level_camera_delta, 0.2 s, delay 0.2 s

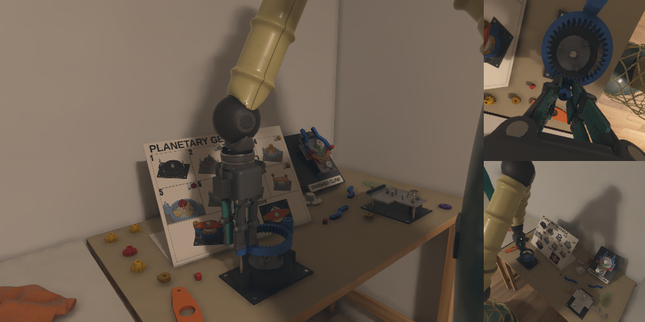R -13 315 610, 0 100 0, 61 0 -79, 20. Base. Camera 431, -1 26 97, 100 3 0

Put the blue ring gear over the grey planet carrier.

R500511500500500500481 B500500500
